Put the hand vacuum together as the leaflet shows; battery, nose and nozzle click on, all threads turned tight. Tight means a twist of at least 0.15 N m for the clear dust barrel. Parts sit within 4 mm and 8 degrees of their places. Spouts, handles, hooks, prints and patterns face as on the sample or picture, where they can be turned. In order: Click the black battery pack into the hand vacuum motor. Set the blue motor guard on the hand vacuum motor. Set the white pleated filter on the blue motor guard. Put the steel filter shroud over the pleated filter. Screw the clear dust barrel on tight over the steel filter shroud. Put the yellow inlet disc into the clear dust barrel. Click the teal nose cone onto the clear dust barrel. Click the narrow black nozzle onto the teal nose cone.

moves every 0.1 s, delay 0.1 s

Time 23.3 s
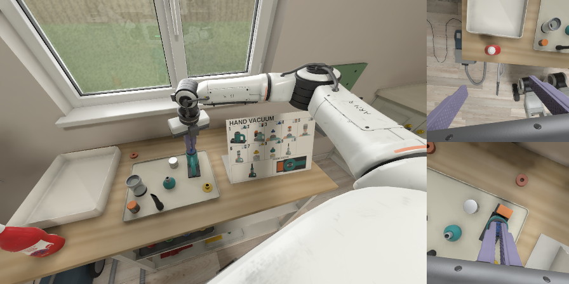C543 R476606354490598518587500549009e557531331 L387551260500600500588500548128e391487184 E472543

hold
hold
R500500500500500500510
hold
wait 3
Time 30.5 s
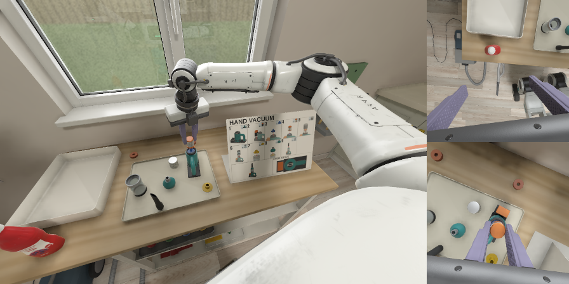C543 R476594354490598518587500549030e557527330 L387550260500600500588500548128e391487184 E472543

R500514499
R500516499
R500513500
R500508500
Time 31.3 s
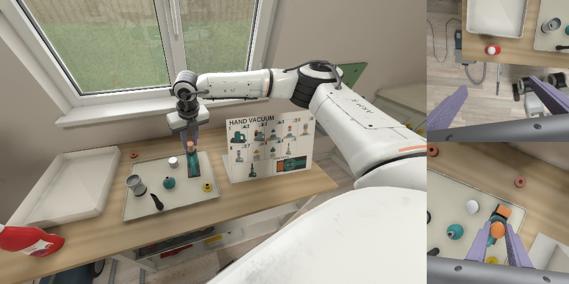C543 R476601354490598518587500549030e557530331 L387550260500600500588500548128e391487185 E472543

hold
hold
hold
hold
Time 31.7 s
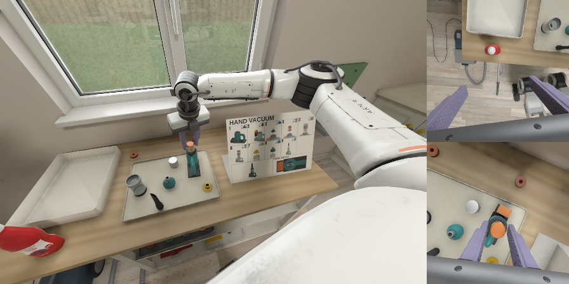C543 R476601354489598518587500549040e558530331 L387550260500600500588500548128e391487184 E472543

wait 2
R500492500
R499484500
R495479500
R490479499
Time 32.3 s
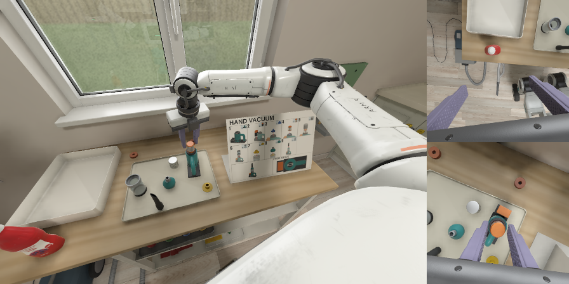C543 R476597354489598519587501549040e558529331 L387550260500600500588500548128e391487184 E472543

R480484499
R471492499
R467506499
R469520499
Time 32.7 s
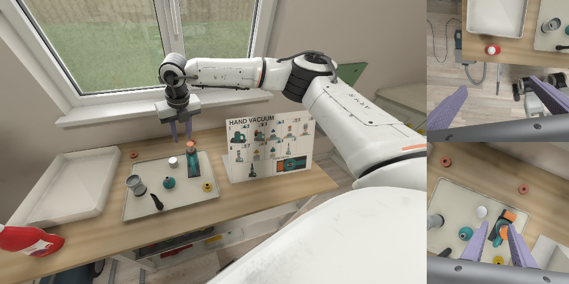C543 R468591354489598518587501549040e549526330 L387550260500600500588500548128e391487185 E472543

R475534499500500500500
R481541499500500500513e478517497
R487542500
R492538500
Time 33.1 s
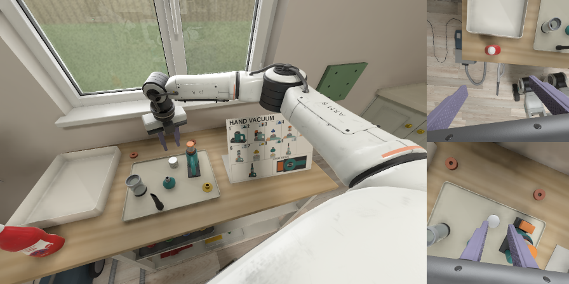C543 R458602353490598518587500549040e537532328 L387550260500600500588500548128e391487184 E472543

R496529500
R498518500
R499508500
hold
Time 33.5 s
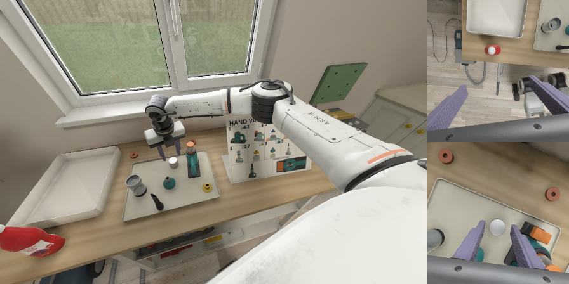C543 R454617353490598518587500549053e534539328 L387551260500600500588500548128e391487184 E472543

hold
hold
R501508500
R501517500
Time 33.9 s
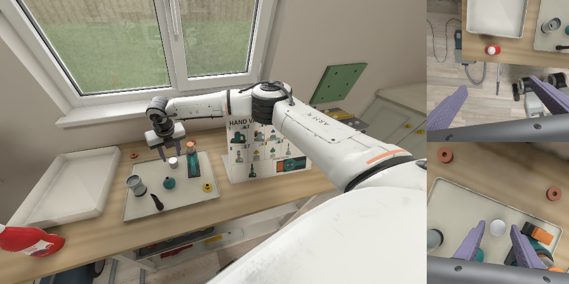C543 R454618353489598518587500549053e534539328 L387551260500600500588500548128e390487184 E472543

R500520500
R500516500
R500509500
hold
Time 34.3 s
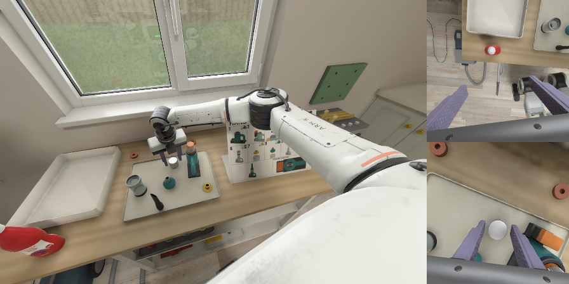C543 R455626353490598518587500549053e533543327 L387551260500600500588500548128e391487184 E472543

hold
R500500500500500500483
hold
hold
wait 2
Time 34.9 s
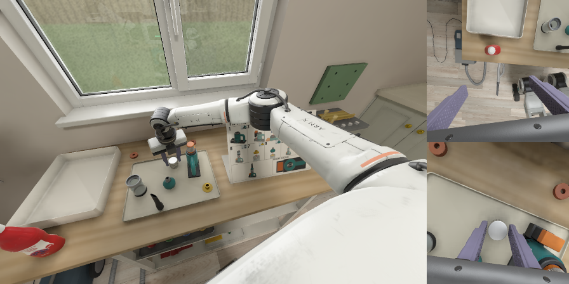C543 R454626353490598518587500549038e533543327 L387551260500600500588500548128e390487184 E472543

hold
R500500500500500500497
hold
R500500500500500500497
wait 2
R500492500
R500483500
R501471500
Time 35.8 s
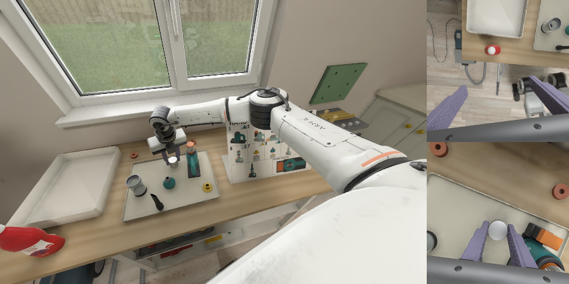C543 R454625353490598518587500549038e533543327 L387551260500600500588500548128e391487184 E472543

R502462500
R504455500
R507451500
R512451501
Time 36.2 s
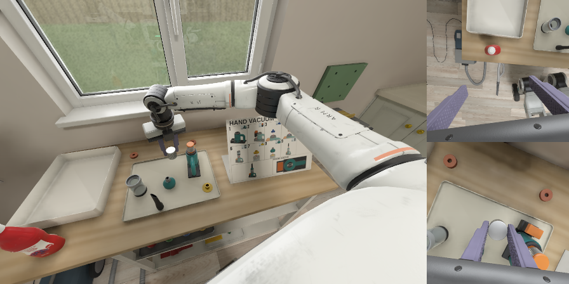C543 R456606353489598518587500549038e536535328 L387551260500600500588500548128e391487184 E472543

R516453501
R523461501
R528471501
R531486502
